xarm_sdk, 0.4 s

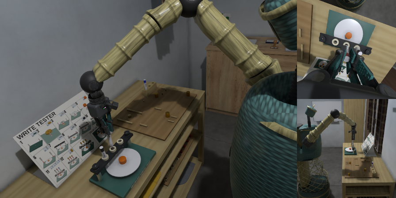R 697 137 232, -1 0 -100, -1 100 0, 12. Base. Camera 105 595 794, 51 -68 -53, -84 -52 -13
arm.set_servo_cartesian([696.6, 136.8, 231.6, 179.9, -0.6, -179.3])
arm.set_gripper_position(88)
base.move(0.0, 0.0, 0.0)

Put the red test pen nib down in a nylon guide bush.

arm.set_servo_cartesian([696.7, 135.7, 221.8, 179.9, -0.6, -179.3])
arm.set_gripper_position(0)
